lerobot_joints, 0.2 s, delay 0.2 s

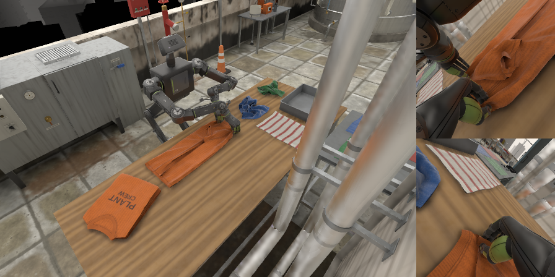R joints 75 6 -80 73 44 -70 53, 585 68 15, 0 -1 -100, 96 29 0, 2, tips 16 42 122, 21 59 124, 4 59 124, -13 57 122, -28 58 110. L joints 57 36 -69 126 36 -87 61, 423 66 17, 0 -1 -100, -95 30 0, 3, tips 16 -42 122, 20 -59 125, 4 -59 124, -13 -57 122, -28 -59 110. Torso joints 325. Base. Camera 1358 -919 1113, -53 50 -68, 71 71 -4
{"right_j1.pos": 74.6, "right_j2.pos": 5.9, "right_j3.pos": -80.0, "right_j4.pos": 72.8, "right_j5.pos": 44.1, "right_j6.pos": -69.5, "right_j7.pos": 52.5, "right_grip.pos": 2, "right_thumb_x.pos": 15.9, "right_thumb_y.pos": 41.7, "right_thumb_z.pos": 121.6, "right_index_x.pos": 20.5, "right_index_y.pos": 58.9, "right_index_z.pos": 124.5, "right_middle_x.pos": 3.8, "right_middle_y.pos": 58.5, "right_middle_z.pos": 124.3, "right_ring_x.pos": -13.0, "right_ring_y.pos": 56.7, "right_ring_z.pos": 122.0, "right_little_x.pos": -27.7, "right_little_y.pos": 57.7, "right_little_z.pos": 109.6, "left_j1.pos": 57.1, "left_j2.pos": 36.4, "left_j3.pos": -69.0, "left_j4.pos": 126.0, "left_j5.pos": 35.7, "left_j6.pos": -86.9, "left_j7.pos": 61.1, "left_grip.pos": 3, "left_thumb_x.pos": 15.9, "left_thumb_y.pos": -41.8, "left_thumb_z.pos": 121.9, "left_index_x.pos": 20.5, "left_index_y.pos": -59.5, "left_index_z.pos": 124.6, "left_middle_x.pos": 4.2, "left_middle_y.pos": -59.3, "left_middle_z.pos": 124.3, "left_ring_x.pos": -12.6, "left_ring_y.pos": -57.2, "left_ring_z.pos": 121.8, "left_little_x.pos": -27.8, "left_little_y.pos": -59.2, "left_little_z.pos": 109.6, "t1.pos": 325.2, "forward.pos": 0.0, "left.pos": 0.0, "turn_left.pos": 0.0}

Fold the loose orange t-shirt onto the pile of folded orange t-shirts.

{"right_j1.pos": 74.4, "right_j2.pos": 6.3, "right_j3.pos": -80.1, "right_j4.pos": 73.6, "right_j5.pos": 43.9, "right_j6.pos": -69.8, "right_j7.pos": 52.8, "right_grip.pos": 0, "right_thumb_x.pos": 18.4, "right_thumb_y.pos": 63.2, "right_thumb_z.pos": 111.7, "right_index_x.pos": 20.3, "right_index_y.pos": 43.9, "right_index_z.pos": 119.5, "right_middle_x.pos": 4.6, "right_middle_y.pos": 50.4, "right_middle_z.pos": 121.3, "right_ring_x.pos": -12.4, "right_ring_y.pos": 53.9, "right_ring_z.pos": 121.7, "right_little_x.pos": -27.7, "right_little_y.pos": 55.9, "right_little_z.pos": 109.6, "left_j1.pos": 57.2, "left_j2.pos": 36.2, "left_j3.pos": -69.0, "left_j4.pos": 125.4, "left_j5.pos": 35.8, "left_j6.pos": -86.7, "left_j7.pos": 60.9, "left_grip.pos": 0, "left_thumb_x.pos": 18.9, "left_thumb_y.pos": -64.3, "left_thumb_z.pos": 111.4, "left_index_x.pos": 20.4, "left_index_y.pos": -44.1, "left_index_z.pos": 118.7, "left_middle_x.pos": 4.1, "left_middle_y.pos": -52.0, "left_middle_z.pos": 121.5, "left_ring_x.pos": -12.6, "left_ring_y.pos": -54.5, "left_ring_z.pos": 121.8, "left_little_x.pos": -27.8, "left_little_y.pos": -57.1, "left_little_z.pos": 109.6, "t1.pos": 325.1, "forward.pos": 0.0, "left.pos": 0.0, "turn_left.pos": 0.0}
